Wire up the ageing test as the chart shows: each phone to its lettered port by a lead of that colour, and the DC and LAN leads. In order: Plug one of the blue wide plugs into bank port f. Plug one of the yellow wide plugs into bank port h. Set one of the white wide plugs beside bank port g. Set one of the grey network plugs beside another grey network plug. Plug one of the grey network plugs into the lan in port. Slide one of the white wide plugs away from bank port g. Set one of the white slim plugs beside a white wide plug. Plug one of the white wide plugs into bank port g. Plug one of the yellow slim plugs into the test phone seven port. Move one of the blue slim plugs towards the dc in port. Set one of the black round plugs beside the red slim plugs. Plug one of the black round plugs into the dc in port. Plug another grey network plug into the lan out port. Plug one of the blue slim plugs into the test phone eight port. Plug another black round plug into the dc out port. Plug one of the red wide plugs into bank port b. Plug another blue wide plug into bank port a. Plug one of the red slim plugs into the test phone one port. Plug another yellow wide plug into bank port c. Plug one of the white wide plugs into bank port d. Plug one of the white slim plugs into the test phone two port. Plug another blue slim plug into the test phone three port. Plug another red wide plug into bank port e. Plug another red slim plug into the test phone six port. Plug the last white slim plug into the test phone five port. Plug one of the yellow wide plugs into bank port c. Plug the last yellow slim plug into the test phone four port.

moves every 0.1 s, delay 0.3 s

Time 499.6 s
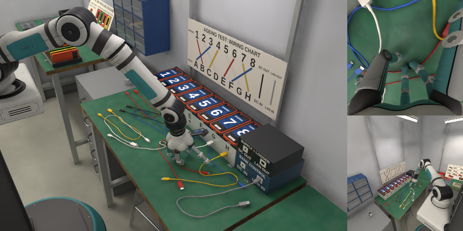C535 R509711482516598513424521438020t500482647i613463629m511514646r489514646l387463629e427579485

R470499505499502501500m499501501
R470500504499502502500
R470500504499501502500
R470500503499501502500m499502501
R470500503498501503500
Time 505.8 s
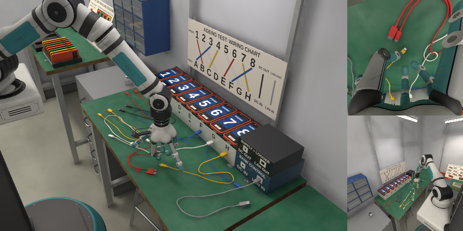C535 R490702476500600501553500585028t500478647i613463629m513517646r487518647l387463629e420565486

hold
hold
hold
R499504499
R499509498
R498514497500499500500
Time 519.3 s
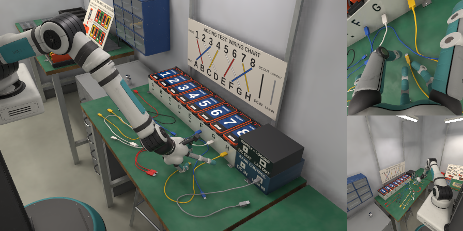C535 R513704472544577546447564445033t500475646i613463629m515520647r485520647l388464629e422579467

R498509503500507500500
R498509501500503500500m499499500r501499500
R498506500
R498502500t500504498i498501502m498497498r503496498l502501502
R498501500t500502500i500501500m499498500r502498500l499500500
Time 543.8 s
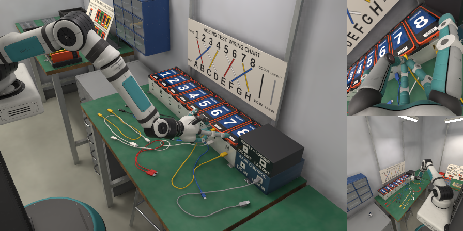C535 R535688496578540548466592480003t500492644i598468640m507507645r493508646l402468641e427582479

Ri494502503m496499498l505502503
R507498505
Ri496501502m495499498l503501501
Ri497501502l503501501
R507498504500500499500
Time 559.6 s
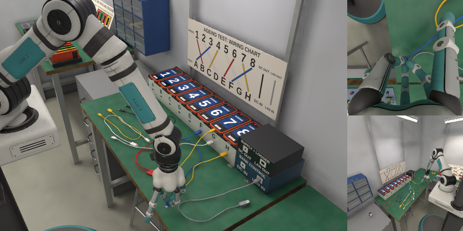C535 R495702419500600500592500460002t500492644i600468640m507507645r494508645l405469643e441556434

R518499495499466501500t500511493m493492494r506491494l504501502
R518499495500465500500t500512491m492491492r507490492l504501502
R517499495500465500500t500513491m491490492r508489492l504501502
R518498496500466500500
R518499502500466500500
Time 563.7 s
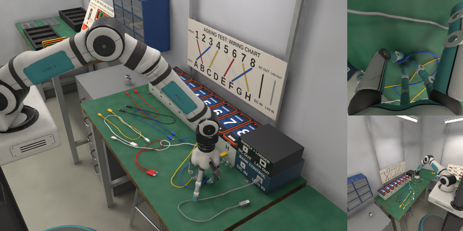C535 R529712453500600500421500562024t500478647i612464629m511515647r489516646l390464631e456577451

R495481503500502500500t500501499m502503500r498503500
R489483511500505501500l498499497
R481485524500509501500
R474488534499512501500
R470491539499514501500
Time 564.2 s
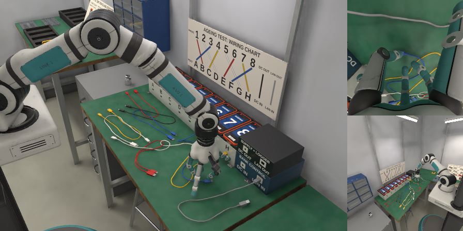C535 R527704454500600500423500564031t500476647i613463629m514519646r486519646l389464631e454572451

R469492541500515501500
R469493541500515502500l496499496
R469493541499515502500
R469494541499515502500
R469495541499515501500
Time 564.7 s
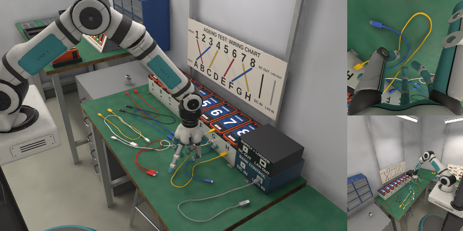C535 R513699473499600499441500580032t500476647i613463629m514520646r486520646l390464632e447562460

R469496541499514501500r500499500
R469496541499514501500t500501500m499499500l497499497
R469497541499514501500l496499496
R469498541499514501500r501500500l495499495
R469498540499513500500l495498495
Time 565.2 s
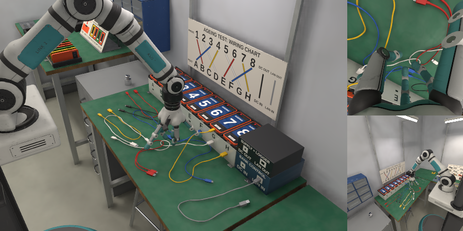C535 R497697496496600497465501594032t500476647i613463629m514520646r486519646l390464632e439556472

R469498540500513499500l495499495
R469499541500514499500l497499497
R469500540500514500500r500499500l500500499
R470501540500513499500
R470501540500513499500
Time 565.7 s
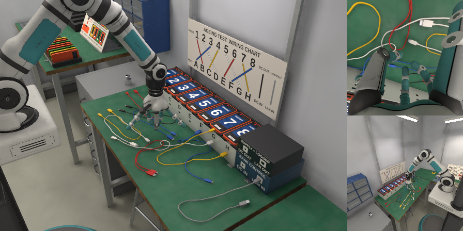C535 R480696518496600496491503600030t500477647i613463629m513519646r486519646l387463629e430554484

R469502540501514499500l497499497
R469502539501514499500
R469502539501514498500
R469503540502514498500t500501500l498499498
R469504540502514499500l498499498
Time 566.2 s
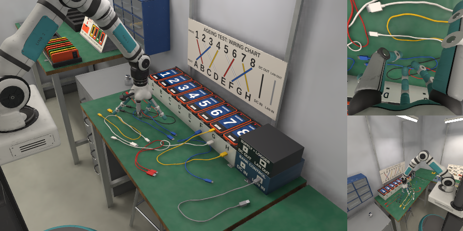C535 R463697541497600497517504599030t500477647i613463629m513519646r486518646l390464631e422555495

R470505539502514499500
R471505538502514499500l499500499
R472505536501513500500
R479503527501509500500
R487502516501506500500
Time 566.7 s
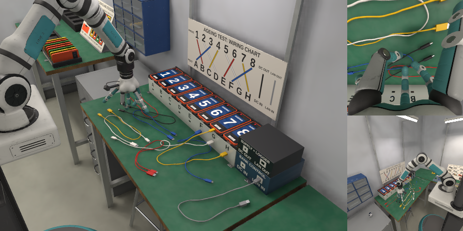C535 R447700563500600499542501591029t500478647i613463629m513519646r486518646l387463629e413558507

R494500507l498499498
hold
hold
Rl499500499
hold
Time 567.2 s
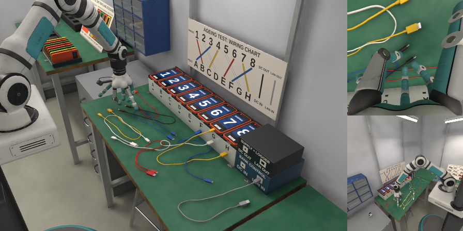C535 R439701574500600499554500584029t500478647i613463629m513519646r486518646l389464631e408563513

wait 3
R500499497
hold
Rl498499498
hold
hold
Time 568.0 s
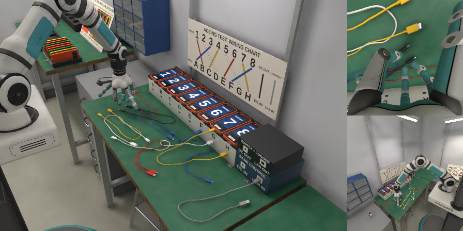C535 R439702574500600500553500585029t500478647i613463629m513519646r486518646l389464631e408562513

R503501502
R506504505500499500500
R509508509500497500500
R512511513501496500500
R511514511500496500500
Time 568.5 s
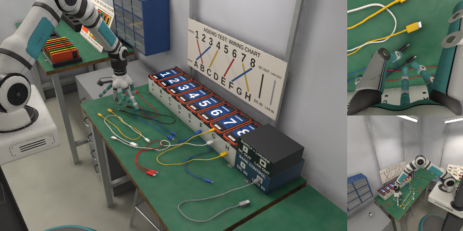C535 R440702575500600500553500585029t500478647i613463629m513519646r486518646l387463629e409563513

R508514507500497500500
R503512503
R501510500
R500507499
R500504499
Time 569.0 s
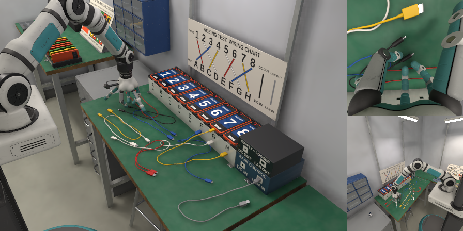C535 R445709580500600499548501588029t500478647i613463629m513519646r486518646l387463629e412572518

hold
Rt500502500m499499500r501499500
R499501499t500505500m497496500r503497500
hold
Rt500506500m497496500r503496500
Rt500505500m497496500r502496500
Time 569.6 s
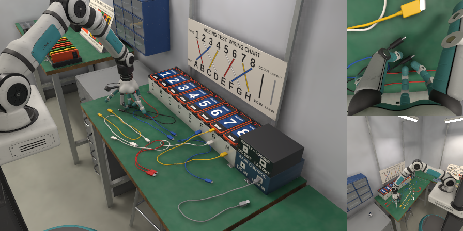C535 R445712580500600500548500588029t500478647i613463629m513519646r487518646l387463629e413574519

Rt500505500m497496500r502496500
Rt500506500m497496500r503496500
Rt500505500m497496500r503496500
Rt500501500m497495500r503496500
Rt500506496i499500501m497495497r503496497l501500501
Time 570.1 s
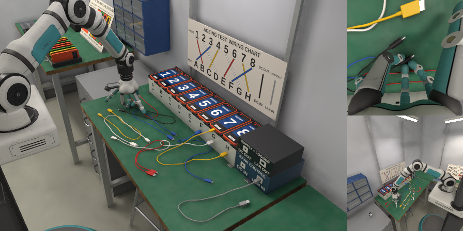C535 R445712580500600500548500588013t500487647i613463629m509512647r491513647l387463629e413574519

Rt500516490i496501504m493490492r507490492l503501503
Rt500524483i494502505m489485486r511485487l506502505
Rt500524483i493502506m488483486r511484487l508503507
Ri494502505
Ri494502505r510483487l506502505
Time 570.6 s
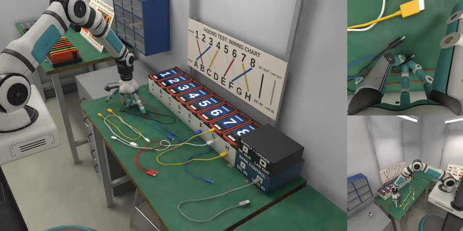C535 R445712581500600500548500588008t500489647i612464630m507510647r493510646l388463630e413574519

Ri494502505l506502505
Ri494502504m489483487
Ri497501502
hold
R500500498
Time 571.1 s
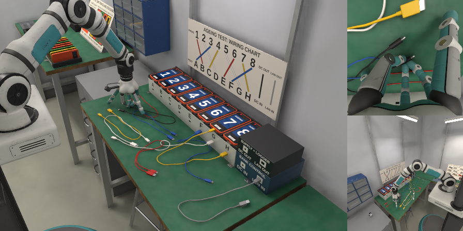C535 R445712580500600500548500588006t500490646i602467639m506510646r494510646l398467639e413574519

R500497498501500501500
R501492498
R503482497502502503500
R504472495503506505500
R507462493505511507500
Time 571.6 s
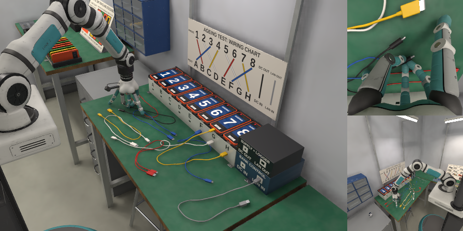C535 R445712580499600500548500588006t500490646i597469642m506510646r494510646l400468640e413574519

R509455492506516508500
R510450491506520508500
R511448491507521508500m490482487r509483488
R513449489508522507500
R515450486508524506500
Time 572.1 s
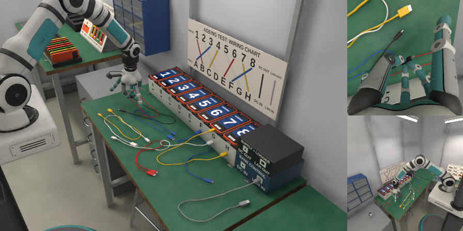C535 R448694578489599510564499577006t500490646i597469642m506510646r494510646l400468640e415563510

R517451483508526505500
R519452482508527505500
R519453481509528504500
R519454481509528502500
R519454481509527501500
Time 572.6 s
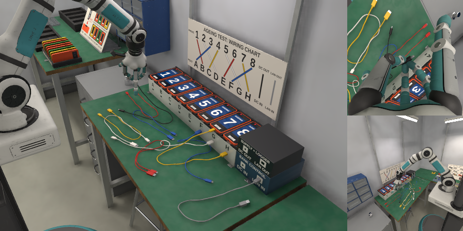C535 R456666572488595530591499541006t500490646i597469642m506510646r493510646l400468640e412547493

R519454481508526501500
R519454481507525500500
R519455481506524499500
R519456481504522499500
R518456482503520499500
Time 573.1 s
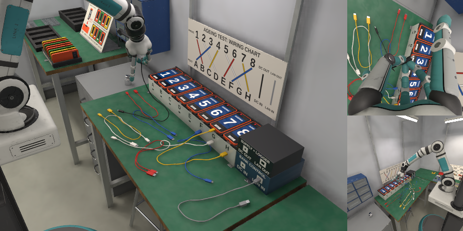C535 R468642563505588548600500490006t500490646i597469642m506510646r493510646l400468640e403534475

R518457482502520498500
R519457482502520498500
R519456482502520498500
R518456483503519498500t500522485m491481487r509482488
R515457485503517498500
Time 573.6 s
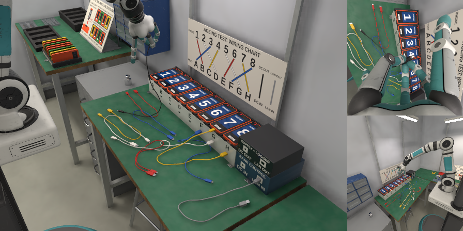C535 R478618553526584548588500452006t500490646i597469642m506510646r493510646l400468640e391528462

R514458488503514497500
R512459490504512496500
R510460492504510495500
R509459493504510495500
R509460493504509495500
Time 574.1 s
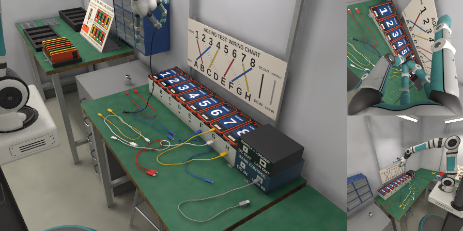C535 R488595546543580542569500428006t500490646i597469642m507509646r493509646l400468640e384527456

R509460493503509495500
R508460493503508495500
R506462494502507497500
R505463494501505498500
R504464494501504498500t501523484r508482487
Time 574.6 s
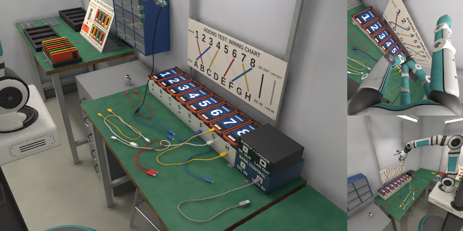C535 R493574543557573538555500417006t500490646i597469642m507509646r493509646l400468640e380526453

R503465494501504499500
R503466495500504499500
R503468495500503499500
R502475496500502500500
R501483496500502500500
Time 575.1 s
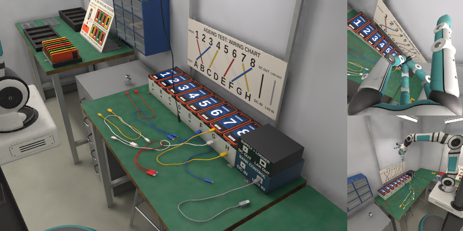C535 R496554540563570534548500412006t500490646i597469642m506509646r493509646l400468640e380526453

R500492497
R500497498
hold
hold
hold
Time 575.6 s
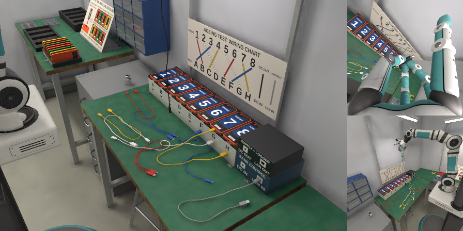C535 R497545539564570532545500411006t500490646i597469642m506509646r493509646l400468640e382526454

hold
hold
hold
hold
hold
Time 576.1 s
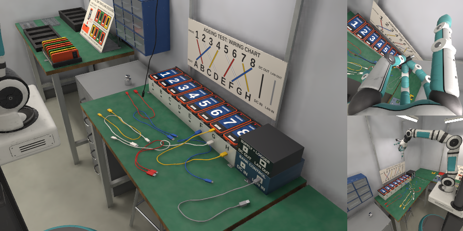C535 R497545539564570532545499411006t500490646i597468642m506509646r493509646l400468640e382526454

hold
hold
hold
Rt501523484m492481487r507482488
hold
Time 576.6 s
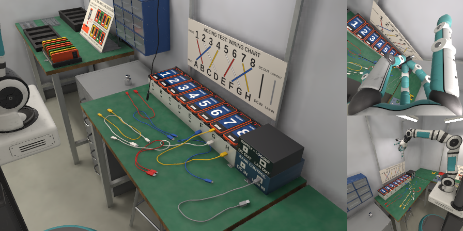C535 R497545539564570532545499411006t500490646i597468642m506509646r493509646l400468640e382526454

hold
hold
hold
hold
hold
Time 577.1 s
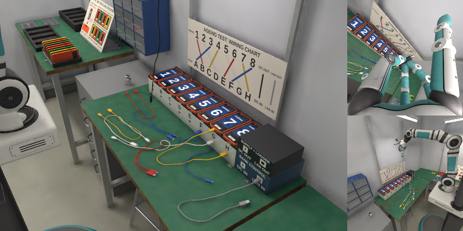C535 R497545539564570532545500411006t500490646i597468642m507509646r493509646l400468640e382526454

hold
hold
hold
hold
hold
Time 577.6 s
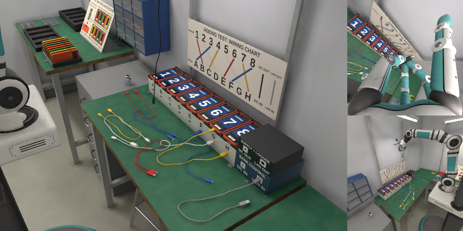C535 R497545539564570532545500411006t500490646i597468642m507509646r493509646l400468640e382526454

hold
hold
hold
hold
hold
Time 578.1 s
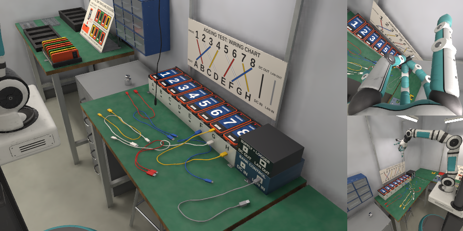C535 R497545539564570532545500411006t500490646i597468642m507509646r493509646l400468640e382526454

hold
hold
hold
hold
hold
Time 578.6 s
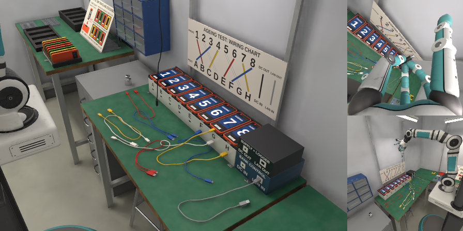C535 R497545539564570532545500411006t500490646i598468642m507509646r493509646l400468640e382526454

hold
hold
hold
hold
hold
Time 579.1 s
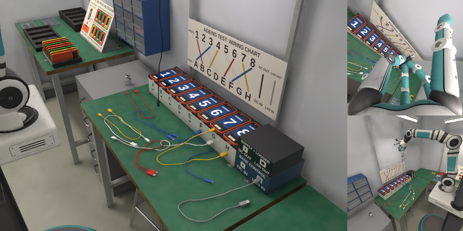C535 R497545539564570532545500411006t500490646i598468642m507509646r493509646l400468640e382526454

hold
hold
Rt501523483m493481487
hold
hold
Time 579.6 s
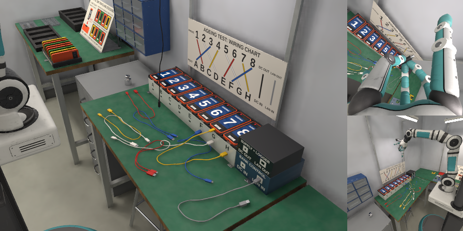C535 R497545539564570532545500411006t500490646i598468642m507509646r493509646l400468640e382526454

hold
hold
hold
hold
hold
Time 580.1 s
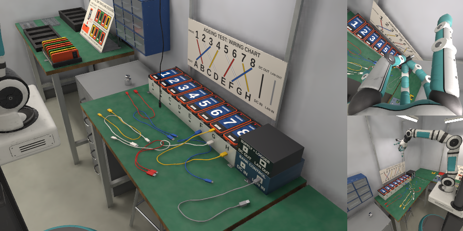C535 R497545539564570532545500411006t500490646i598468642m507509646r493509646l400468640e382526454

hold
hold
hold
hold
hold
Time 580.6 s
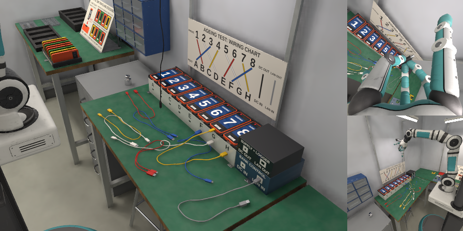C535 R497545539564570532545500411006t500490646i598468642m507509646r493509646l400468640e382526454

Rt501523484r506482488
hold
hold
hold
hold
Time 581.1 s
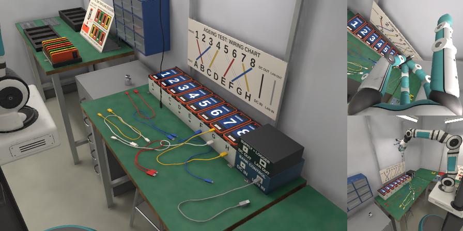C535 R497545539564570532545500411006t500490646i598468642m507509646r493509646l400468640e382526454

R499499496
R498499494t501523483
R497499491500500501500t501523483
R496498487499500502500t501523483
R495498483499501503500t501523483
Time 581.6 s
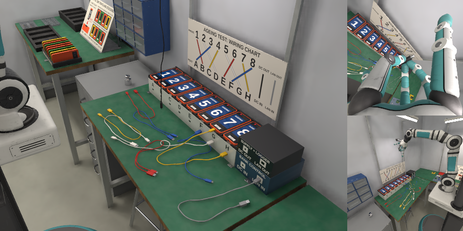C535 R497545539564570532545499411006t500490646i598468641m507509646r493509646l400468640e382526454

R495499480499501503500t501523484
R497500476499501503500
R499499472498502504500
R500499469498503504500t501523483
R502500466498504503500t501523483
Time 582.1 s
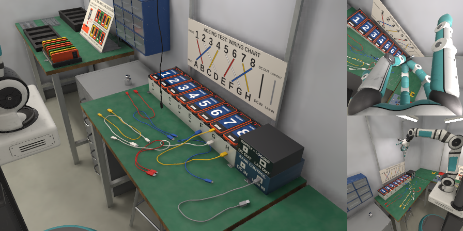C535 R494545531562573530544500410006t500490646i598468641m507509646r493509646l400468640e379526452

R503500462499505503500t501523483
R505501459499506504500t501523483
R508501456498506504500t501523483
R511502453498506503500t501523484
R514503452499507502500t501523484
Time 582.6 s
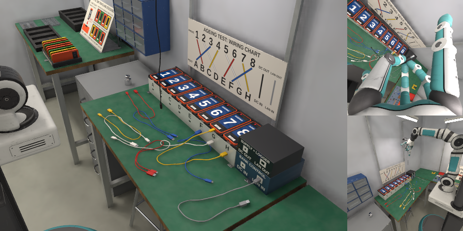C535 R495545514559577524538500407006t500490646i598468641m507509646r493509646l400468640e375526449

R517504453499508502500t501523484
R521506454499508501500t501523483
R524508456499508500500t501523483
R525510457500508499500t501523483
R526512459500507498500t501523483
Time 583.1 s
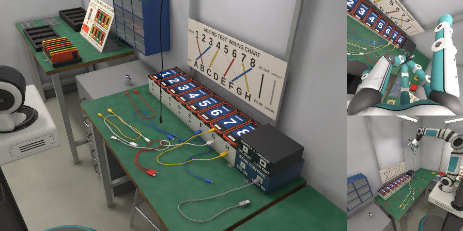C535 R502547489557581515526500403006t500490646i598468641m507509646r493509646l400468640e374526448

R525513461500507498500t501523483
R523512464500506498500t501523483
R522512468500505498500t501523483
R520512472499505498500t501523483
R518512476499504498500t501523483
